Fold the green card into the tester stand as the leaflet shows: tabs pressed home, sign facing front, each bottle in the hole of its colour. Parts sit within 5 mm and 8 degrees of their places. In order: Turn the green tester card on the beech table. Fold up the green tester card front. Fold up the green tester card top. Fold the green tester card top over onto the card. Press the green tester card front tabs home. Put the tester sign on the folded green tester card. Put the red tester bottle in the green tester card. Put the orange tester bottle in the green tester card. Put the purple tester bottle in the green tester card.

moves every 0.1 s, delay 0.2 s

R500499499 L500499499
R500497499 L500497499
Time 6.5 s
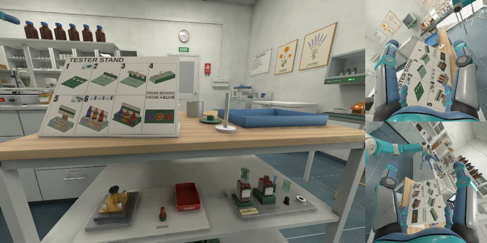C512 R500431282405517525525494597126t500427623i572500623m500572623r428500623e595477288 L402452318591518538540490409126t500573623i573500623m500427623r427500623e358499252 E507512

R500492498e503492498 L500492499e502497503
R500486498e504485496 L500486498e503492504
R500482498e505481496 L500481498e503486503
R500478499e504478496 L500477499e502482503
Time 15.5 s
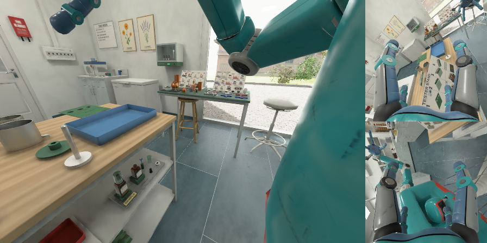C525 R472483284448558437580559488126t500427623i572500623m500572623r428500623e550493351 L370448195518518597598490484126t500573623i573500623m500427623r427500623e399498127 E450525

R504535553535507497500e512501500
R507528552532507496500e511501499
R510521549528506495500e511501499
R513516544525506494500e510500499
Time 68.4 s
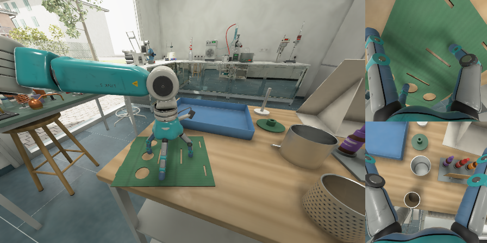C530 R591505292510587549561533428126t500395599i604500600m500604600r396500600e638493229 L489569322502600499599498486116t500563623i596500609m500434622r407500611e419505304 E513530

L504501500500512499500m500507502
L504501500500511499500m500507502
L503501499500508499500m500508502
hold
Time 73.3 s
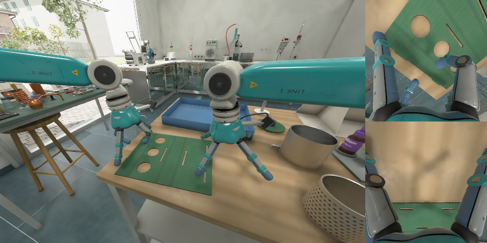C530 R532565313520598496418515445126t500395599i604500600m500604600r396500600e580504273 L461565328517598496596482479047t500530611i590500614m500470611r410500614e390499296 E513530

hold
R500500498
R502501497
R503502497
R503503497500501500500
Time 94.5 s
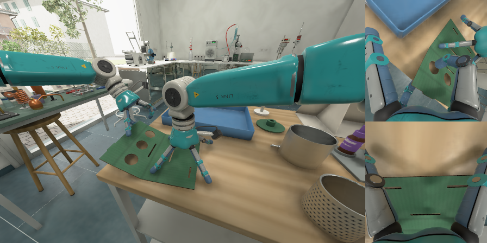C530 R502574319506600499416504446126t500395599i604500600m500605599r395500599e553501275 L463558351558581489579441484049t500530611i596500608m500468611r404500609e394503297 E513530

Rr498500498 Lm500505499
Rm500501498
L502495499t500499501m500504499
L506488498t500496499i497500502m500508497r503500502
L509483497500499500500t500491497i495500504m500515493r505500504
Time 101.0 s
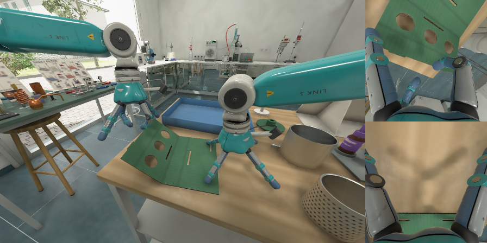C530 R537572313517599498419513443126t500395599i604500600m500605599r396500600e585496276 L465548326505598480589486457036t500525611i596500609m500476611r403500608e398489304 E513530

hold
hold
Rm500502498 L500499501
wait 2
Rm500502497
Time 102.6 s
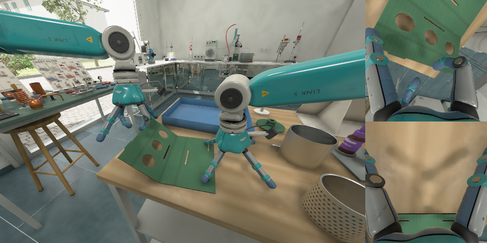C530 R535572313517599497418512444126t500395599i604500600m500605599r395500599e583496276 L463550326505598480589486457036t500525611i596500609m500476611r403500608e397489303 E513530

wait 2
R498507498 L506507498500499500500
L510514497500498499500
L507517498501496497500
L499516500503495494500
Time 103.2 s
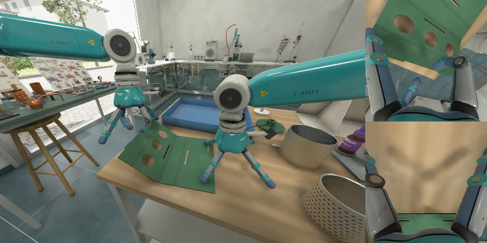C530 R535572313517599498418512444126t500395599i604500600m500605599r395500599e583496276 L466553325506598480590486458036t500525611i596500609m500476611r403500608e399491303 E513530

L496515499505495492500
L496514499506497491500
R499507498 L498513500506498492500
L500511500506499494500
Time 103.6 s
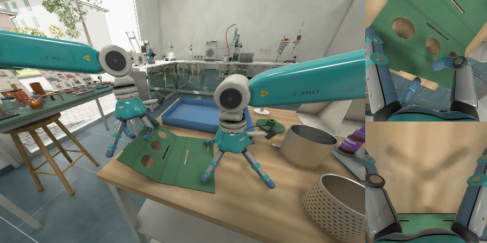C530 R535572313516599498418512444126t500395599i604500600m500605599r395500599e583496276 L465559325515598486591480463036t500525611i596500609m500476611r403500608e395494301 E513530

Rm500501499 L504508499
L507506499500501501500
L507505499496500504500
L505504499492498505500
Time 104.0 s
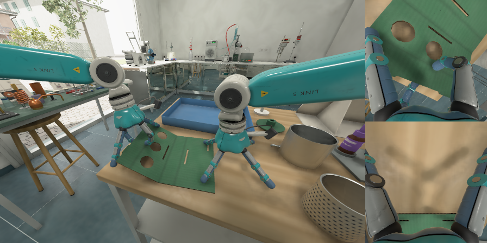C530 R535572313516599497418512444126t500395599i604500600m500605599r395500599e583496276 L467564325521597492590477462036t500525611i597500608m500476611r402500607e392498298 E513530

L504504500488496507500
L504504500486494509500
Rm500502497 L505502501485492510500i495500505r503500503
L507499501486491511500
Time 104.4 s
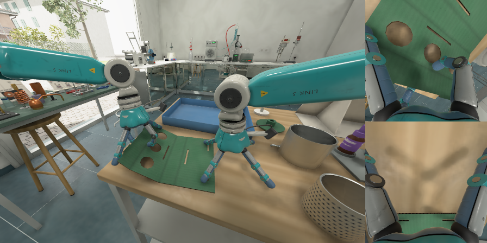C530 R535572313516599497418512444126t500395599i604500600m500605600r395500599e584496277 L467565325515597483591480465036t500525611i601500603m500476611r401500606e397498300 E513530

L508498500488491511500i494500506
L508496499491492510500i493500506m500503498
R499507498 L508497499493493510500i492500507m500506496
L508499498495493509500i492500508m500509495
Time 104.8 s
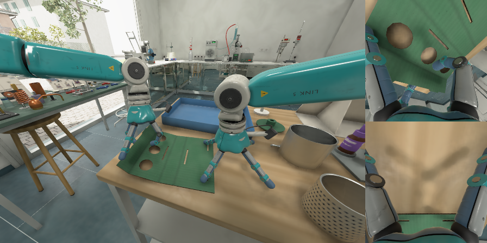C530 R535572313516599498418512444126t500395599i604500600m500605599r395500599e583496276 L470563325505595470597488479043t500525611i601500604m500469614r404500609e407498305 E513530

L509502497496495508500i493500506m500511494r500500499
L509504497496497507500i492500507m500514493
L510506496496499505500i490500509m500516492r499500499
L511506495497500503500i492500507m500517491r498500498
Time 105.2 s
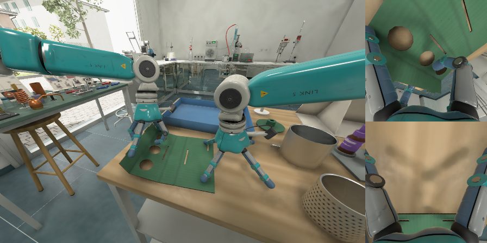C530 R535572313517599497418512444126t500395599i604500600m500605599r395500599e583496276 L473563325498595470599498487045t500525611i599500605m500466614r406500610e413497306 E513530

L512506494498502500500i491500508m500518491r498500498
L513506494499503498500i489500510m500517491r497500497
L512507494501503497500m500517492r498500498
Rm500501499r499500499 L512507494502503496500i488500510
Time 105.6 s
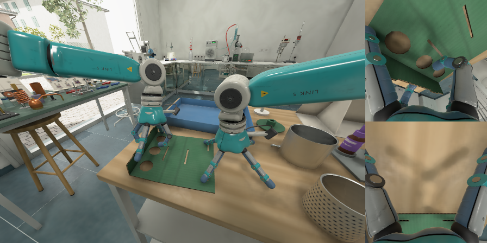C530 R535572313516599498418512444126t500395599i604500600m500605599r395500599e584496276 L475565324497596473599500487040t500525611i599500606m500471611r407500611e415498306 E513530

L511506493504503494500i491500507m500517492
L511506493506502493500i492500507m500518492r498500498
L509507494507502493500i492500506
Rr498500497 L507507495507502494500m500510497r498500498
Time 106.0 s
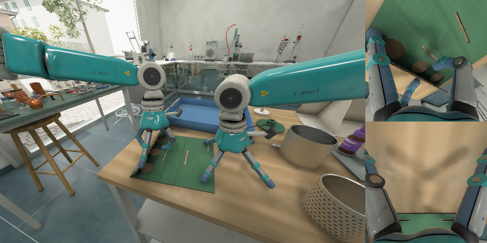C530 R535572313516599498418512444126t500395599i604500600m500605599r396500600e584496276 L479567323503598482599494485032t500525611i592500612m500480607r408500612e412499305 E513530

Rm500502497 L504506497508501495500i493500505m500503501r496500496
L502506498508501495500i496500503m500497504
L502504498i498500501m500494506
L500501499501500499500t500501500i501500499m500490507
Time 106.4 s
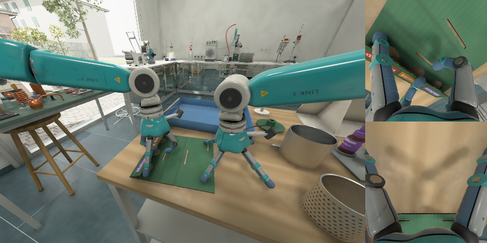C530 R535572313516599497418512444126t500395599i604500600m500605599r395500599e583496276 L481569323509599494598490482023t500525611i588500615m500489603r408500612e409501304 E513530

L497496499501500501500t500508502i505500496m500478512
L494491500503500503500t500511507i509500493m500468517
L491487502504500504500t500512508m500466514
L491484502504500504500i505500496m500470509
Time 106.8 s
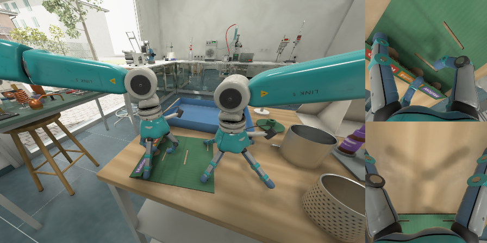C530 R535572313516599498418512444126t500395599i604500600m500605598r395500599e583496276 L481568322510599498598490481036t500529612i589500614m500480610r408500612e408501304 E513530

L490481502503499504500m500481502
L488478503503499503500m500501500
L484475503502500502500m500511498
Rm500501499 L483476503t500501500m500513498
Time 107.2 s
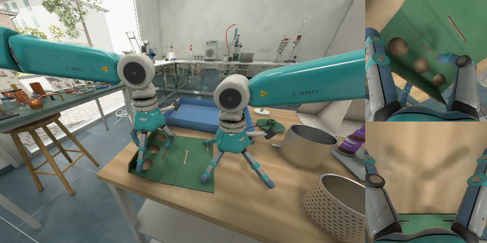C530 R535572313516599498418512444126t500395599i604500600m500605598r395500599e583496276 L476560323504600504598497482079t500539620i596500609m500447622r408500612e405494305 E513530

L489484503500500501500
Lm500504499
hold
Rr499500499
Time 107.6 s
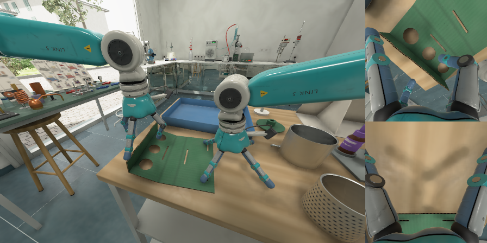C530 R535572313516599497418512444126t500395599i604500600m500605599r395500599e583496276 L471553324502600505598499482067t500539620i596500609m500459620r408500612e401490304 E513530

L497499500500502500500
L487499500497512502500
L475499500495523504500
Rm500502497 L469498500494528505500
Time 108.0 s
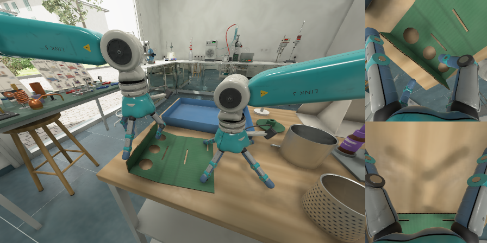C530 R535572313516599498418512444126t500395599i604500600m500605599r395500599e583496276 L469553324501600503597500475067t500540620i596500609m500460620r408500612e399489304 E513530

L469498500494529505500
Rr498500497 L469498500494529505500
L470498500493528505500
Rm500501498 L472500500494526505500
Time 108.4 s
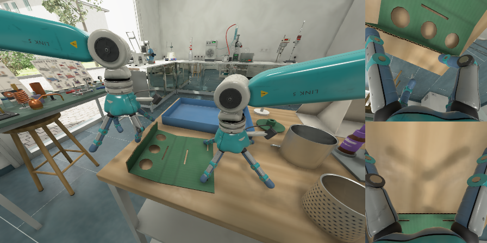C530 R535572313516599498418512444126t500395599i604500600m500605599r395500599e583496276 L457553323494600496581502441067t500540620i596500609m500460620r408500612e394486302 E513530

L475503500495523504500
L482509500496516503500
L489515500498509502500r498500498
L495520500499504501500
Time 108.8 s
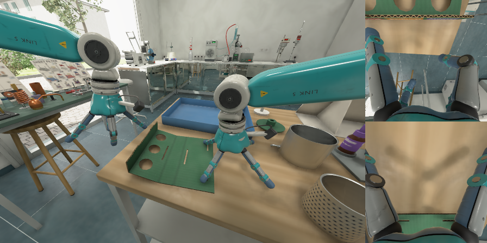C530 R535572313516599498418512444126t500395599i604500600m500605598r395500599e583496276 L446554323485599491554500416067t500540620i596500609m500460620r408500612e390483300 E513530

L498522500
L499514500r498500498
Rm500501499
hold
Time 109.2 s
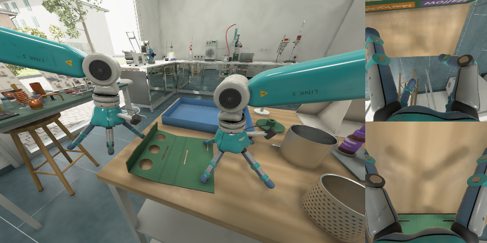C530 R535572313516599498418512444126t500395599i604500600m500605598r395500599e583496276 L443562323483598490550500413067t500540620i596500609m500460620r409500613e390487300 E513530

Lr496500497
hold
Rr499500499
Lr497500497
Lr497500497
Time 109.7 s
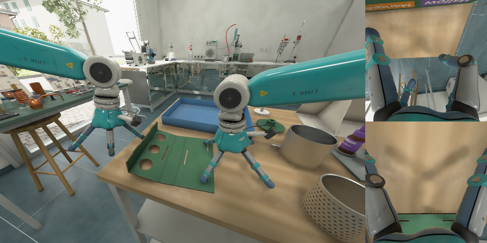C530 R535572313516599497418512444126t500395599i604500600m500605599r395500599e583496276 L443563323483598490550500413067t500540620i596500609m500460620r408500612e390487300 E513530

L500501501r497500497
R500510497m500502497 L501506502500501500500
R500513497r498500497 L502511502
L504510501
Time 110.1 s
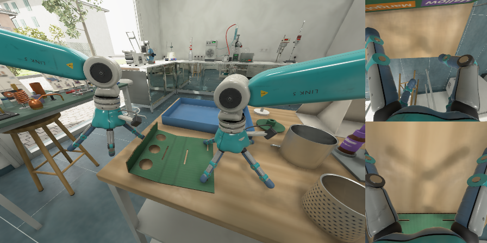C530 R535572313516599498418512444126t500395599i604500600m500605599r395500599e583496276 L444564323483598491549500413067t500540620i596500609m500460620r407500611e391488300 E513530

L507507500
R500511497 L509504499
L511501498
L512499498
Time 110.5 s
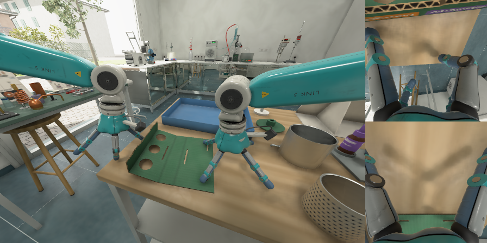C530 R535572313515599498418511444126t500395599i604500600m500605598r395500598e584497276 L446567323483598491549500413067t500540620i596500609m500460620r407500611e393490301 E513530

Rm500501499 L512497499
L513494498
Rr499500499 L513491498500501499500i499500500
L514492498
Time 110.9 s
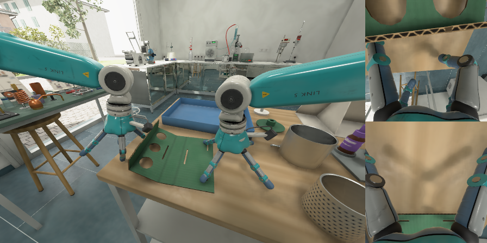C530 R535572313514599498418511444126t500395599i604500600m500605599r395500598e584497276 L452566322483598491549500413067t500540620i595500609m500460620r407500611e397491303 E513530

L516495497i502500498
L517499497i504500497
L515503498i504500497
L513506498
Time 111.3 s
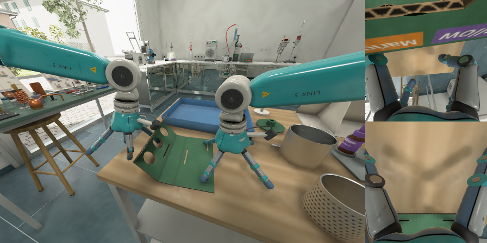C530 R535572313514599498418511444126t500395599i604500600m500605599r395500599e584497276 L458564321484598491549500413067t500540620i595500609m500460620r406500611e401491304 E513530

L512507498i502500498
L510506498i502500498
Rr498500497 L507505498i502500497
L506503499
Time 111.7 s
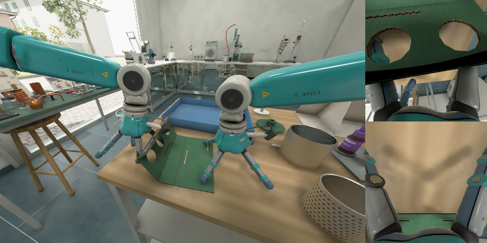C530 R535572313514599498418511444126t500395599i604500600m500605599r395500599e584497276 L464567320484598491549500413067t500540620i597500608m500460620r406500611e406494305 E513530

L506501499i502500498
Rr499500498 L507499500i501500499
L506499500r497500497
L506499499
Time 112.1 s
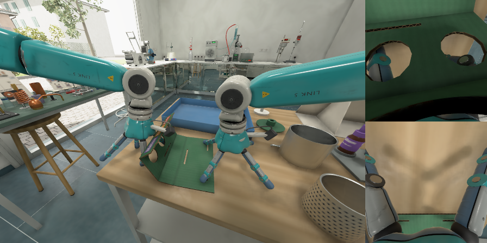C530 R535572313514599498418511444126t500395599i604500600m500605599r395500598e584497276 L466568319484598491549500413067t500540620i597500608m500460620r406500611e408495306 E513530

L507498499i504500496
Rm500500499 L507497499i505500495
L506496499i506500494
L506496499i507500493
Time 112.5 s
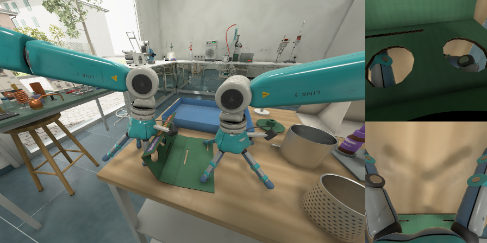C530 R535572313514599498418511444126t500395599i604500600m500605598r395500598e584497276 L468568319484598491550500413067t500540620i593500612m500460620r406500611e410495306 E513530

Rr499500499 L506495499500502500500i506500493
L506494498i507500492
L506493498i508500491
L506493498i509500490
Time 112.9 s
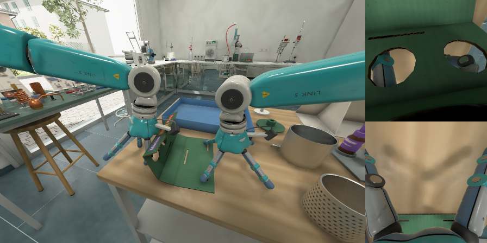C530 R535572313514599498418511444126t500395599i604500600m500605598r395500599e584497276 L469567319483598491550501414067t500540620i590500614m500460620r406500611e411495306 E513530

L506493499i510500489
L506493499i511500488
L506493498i511500487
Rr499500498 L505493499i512500486
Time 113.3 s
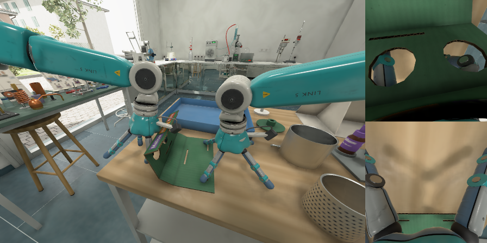C530 R535572313514599498418511444126t500395599i604500600m500605598r395500599e584497276 L469565319482598491550501414067t500540620i590500614m500460620r406500611e411494307 E513530

L503493499i513500485
Rr499500498 L499492500i513500484
Rr499500498 L495490501i513500484
Rm500499500 L493488503i513500484
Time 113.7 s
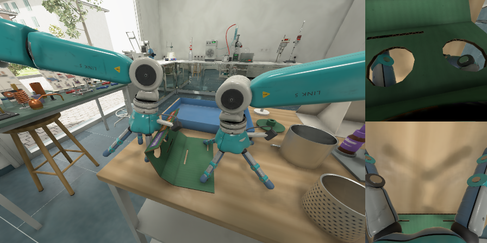C530 R535572313514599498418511444126t500395599i604500600m500605598r395500598e584497276 L470563319482598490550500413067t500540620i592500612m500460620r406500611e411493307 E513530

L492486504i512500484
L492484505i510500486
L495483502i510500486
Rr499500499 L496483501i509500487
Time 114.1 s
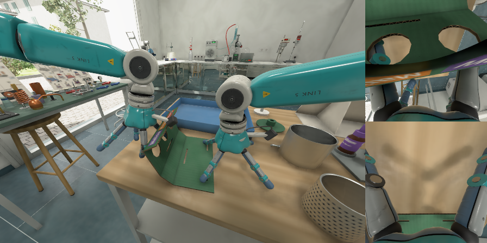C530 R535572313514599498418510443126t500395599i604500600m500605598r395500598e584497276 L466559319482598490549500413067t500540620i598500607m500460620r406500611e409491307 E513530

Rm500499501 L497485501i508500487
L498490501i507500488
Li506500490
Li505500491
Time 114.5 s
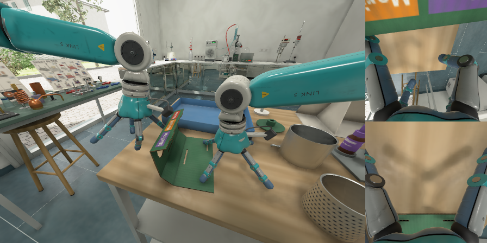C530 R535572313514599498418511443126t500395599i604500600m500605598r395500599e584497276 L465553320483598491549500413067t500540620i601500603m500460620r406500611e406487307 E513530

Li505500491
Li505500491
Li505500492
Li504500492
Li504500492
Rm500499502 L501498500i504500493
L506496498i504500493
L511494496i504500493
Rm500499501r499500498 L513493495i504500493
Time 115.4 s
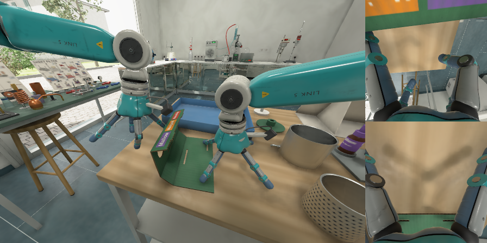C530 R535572313514599498418511443126t500395599i604500600m500605598r395500599e584497276 L465552320483598491549500413067t500540620i601500603m500460620r406500611e405486307 E513530

L513493495i504500493
L514495495i504500492
L514497496i504500492
L515499497i504500492r497500497
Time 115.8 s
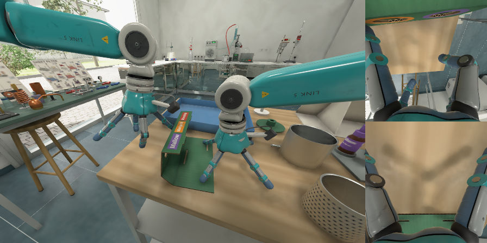C530 R535572313514599498418511444126t500395599i604500600m500605598r395500598e584497276 L470550318483598491549500413067t500540620i600500604m500460620r406500611e409486308 E513530

L514500497i504500492
L513501497i504500492
Rr500500499 L512502497i504500493
Rm500498502 L511503497i504500493
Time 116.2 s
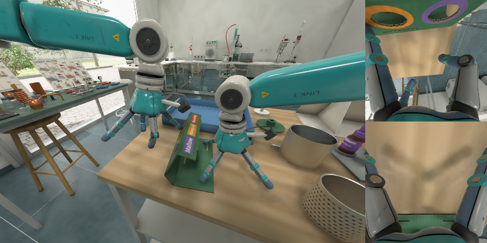C530 R535572313514599498418511444126t500395599i604500600m500605598r395500598e584497276 L476549317484598491549500413067t500540620i601500604m500460620r406500611e414487309 E513530

L510504498i504500493
L509504498i503500493
L508504498i503500494
L507504499i502500495
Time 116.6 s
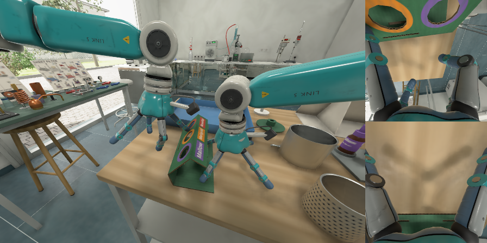C530 R535572313514599498418511444126t500395599i604500600m500605598r395500598e584497276 L481551316484598491549500413067t500540620i602500603m500460620r406500611e419488310 E513530

L506504499i502500495
Li501500496
Rm500498503 Li501500496
Li501500497
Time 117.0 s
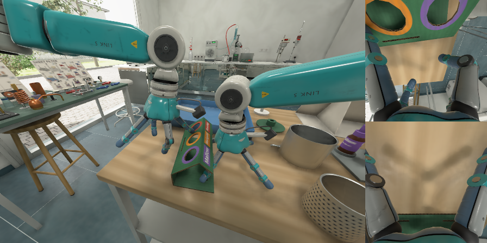C530 R535572313514599498418511444126t500395599i604500600m500605598r395500598e584497276 L484552315484598491549500413067t500540620i602500602m500460620r406500611e422489310 E513530

Li500500497
Rr501500500 Li500500497
Li500500498
Li500500498
Li499500498
Li499500498
L499502500i499500499
L498504501i499500499
L497505501i499500499
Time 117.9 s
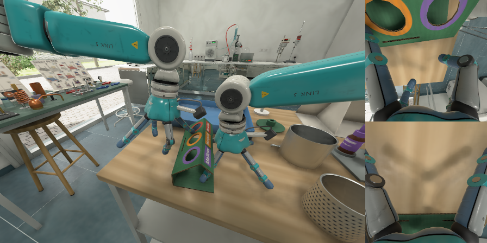C530 R535572313514599498418510444126t500395599i604500600m500605599r395500598e584497276 L484552315484598491549500413067t500540620i602500602m500460620r406500611e421489310 E513530

L497504501i499500499
L498503500i498500499
Rr501500501 Li498500500
Li498500500
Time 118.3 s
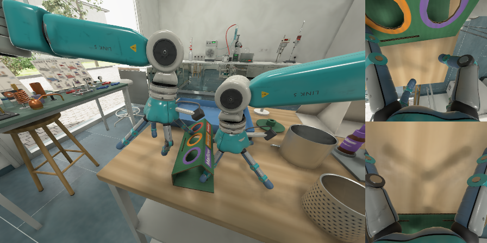C530 R535572313514599498418510444126t500395599i604500600m500605599r395500598e584497276 L483554315485598492549500413067t500540620i602500602m500460620r406500611e421490310 E513530

Rm500498502 Li498500500
Li498500500
Li498500500
Li498500500
Li498500500
Li498500500
R503507497 Li497500500r497500497
R504504497 Li497500501
R505500497 Li498500500
R506497497r501500502 L500501500i498500500
R506495497 Li499500499
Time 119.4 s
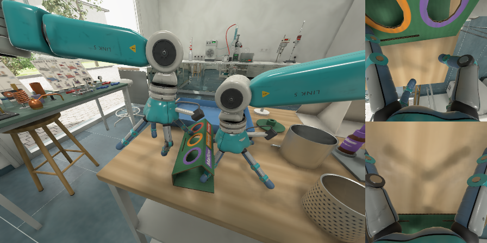C530 R535572313515599498418511444126t500395599i604500600m500605599r395500598e584496276 L483554315485599492549500413067t500540620i601500604m500460620r406500610e421490310 E513530

R505494498 L500501499i499500498
R506494498 L500501499i500500497
R509494498m500502498r498500497 Li501500497
R512496497m500504496 L501500499i500500499
